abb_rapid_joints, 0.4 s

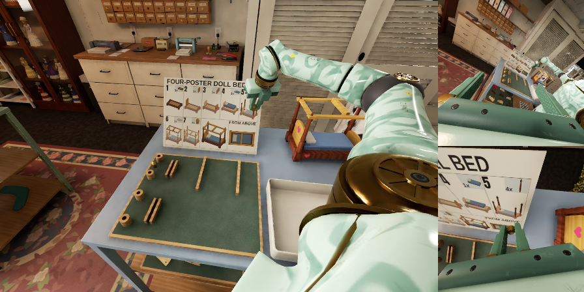R joints 90 89 -78 88 -129 90 10, 457 -632 208, 32 -22 -92, -59 -81 -1, 17. L joints -3 51 55 111 -81 104 -55, 353 405 369, 49 -86 -14, -78 -51 36, 110. Torso joints 320. Base. Head -48 40. Camera 130 -63 545, 51 -57 -64, -74 -67 0
T_ROB_R: MoveAbsJ [90.3,88.7,-78.5,87.8,-129.4,89.7,10.1], vmax, fine, tool0;
T_ROB_R: g_MoveTo 17.2;
T_ROB_L: MoveAbsJ [-2.9,51.4,55.4,111.3,-80.9,104.1,-54.7], vmax, fine, tool0;
T_ROB_L: g_MoveTo 110.0;
Set_torso [319.6];
Set_base [0.0,0.0,0.0];
Set_head [-48.0,39.9];

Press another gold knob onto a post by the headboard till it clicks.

T_ROB_R: MoveAbsJ [91.8,92.0,-73.9,79.4,-136.5,99.5,10.3], vmax, fine, tool0;
T_ROB_R: g_MoveTo 0.3;
